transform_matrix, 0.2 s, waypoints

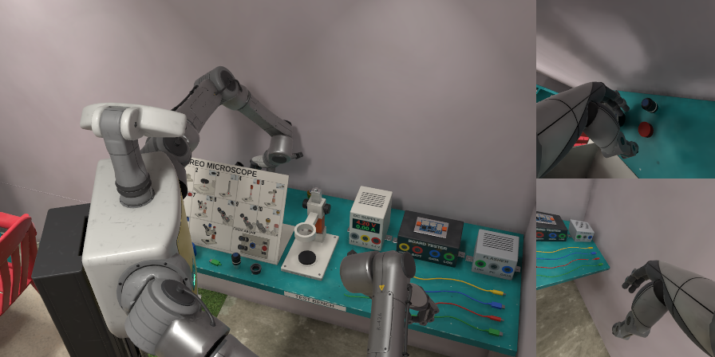R 584 -121 309, 0 0 -100, 100 0 0, 69, tips 12 8 134, 26 94 136, 7 94 135, -11 44 71. L 358 714 88, -18 -7 -98, 39 -92 -1, 62, tips 12 -12 134, 26 -90 135, 7 -90 135, -11 -44 71. Base. Camera 234 -858 1362, 7 78 -62, 99 -14 -7
right matrix: -0.005 1.000 0.004 0.584 1.000 0.005 0.000 -0.121 0.000 0.004 -1.000 0.309; gripper: 0.069; thumb: 0.012 0.008 0.134; index: 0.026 0.094 0.136; middle: 0.007 0.094 0.135; ring: -0.011 0.044 0.071
left matrix: 0.902 0.393 -0.177 0.358 0.387 -0.919 -0.068 0.714 -0.190 -0.007 -0.982 0.088; gripper: 0.062; thumb: 0.012 -0.012 0.134; index: 0.026 -0.090 0.135; middle: 0.007 -0.090 0.135; ring: -0.011 -0.044 0.071
base: 0.000 0.000 0.000

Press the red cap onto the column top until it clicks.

right matrix: -0.004 1.000 0.005 0.584 1.000 0.004 0.000 -0.121 0.000 0.005 -1.000 0.309; thumb: 0.012 0.009 0.134; index: 0.026 0.093 0.136
left matrix: 0.925 0.337 -0.174 0.354 0.331 -0.942 -0.062 0.720 -0.185 0.000 -0.983 0.064; index: 0.025 -0.091 0.136; ring: -0.011 -0.044 0.072
